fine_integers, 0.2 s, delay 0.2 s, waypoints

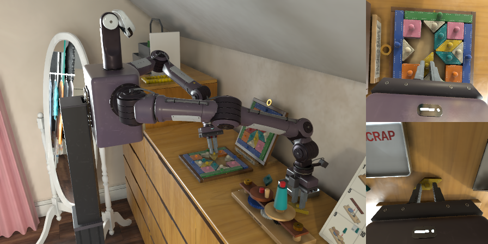R 616 -434 1062, 0 1 -100, 4 -100 -1, 28. L 507 44 1078, -1 -42 -91, -100 4 -1, 13. Base. Camera -130 -1228 1759, 33 88 -35, 93 -36 -2
61562,-43432,106161,-31345,-681,58,2849,50719,4413,107778,19343,-20219,4341,1285,0,0,0

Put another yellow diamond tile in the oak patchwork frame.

61524,-43440,105650,-31363,-539,-90,2849,50871,4758,107064,19446,-20076,4292,0,-23,-34,-3
